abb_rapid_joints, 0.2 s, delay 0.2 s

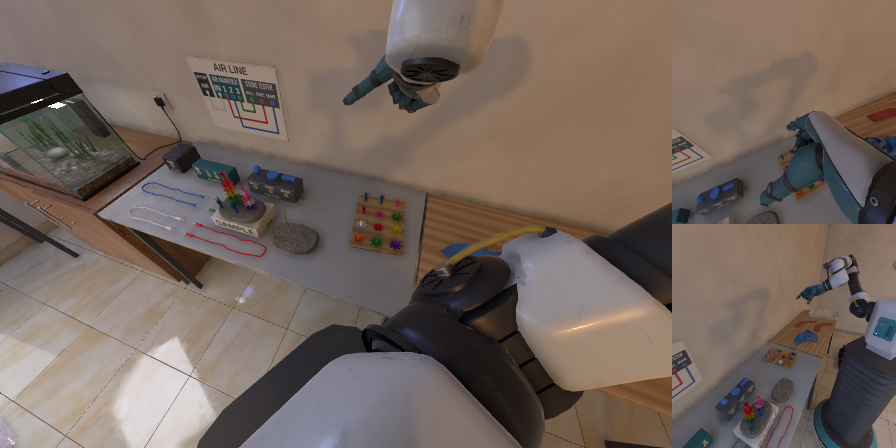R joints 30 138 134 -93 76 -29, 320 -368 554, 75 -5 -66, -8 -100 -2, 72, tips 15 -12 123, 15 106 124, 6 44 74, -10 40 66, -21 39 60. Torso joints 408. Base. Head -40 51. Camera 51 -53 705, 48 -40 -78, -64 -77 0
MoveAbsJ [30.2,138.3,133.9,-93.4,76.1,-29.4], vmax, fine, tool0;
g_MoveTo 72.0;
Set_thumb [15.1,-12.3,123.0];
Set_index [15.5,105.5,123.8];
Set_middle [5.9,43.9,74.1];
Set_ring [-9.9,39.9,66.2];
Set_little [-21.0,39.2,59.5];
Set_torso [408.3];
Set_base [0.0,0.0,0.0];
Set_head [-39.6,50.6];

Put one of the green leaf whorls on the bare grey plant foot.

MoveAbsJ [19.6,129.7,129.1,-86.8,67.4,-14.2], vmax, fine, tool0;
g_MoveTo 71.8;
Set_thumb [14.9,-12.0,123.1];
Set_index [15.4,105.6,123.9];
Set_middle [5.8,43.5,74.5];
Set_ring [-10.0,39.7,67.0];
Set_little [-20.7,39.2,59.3];
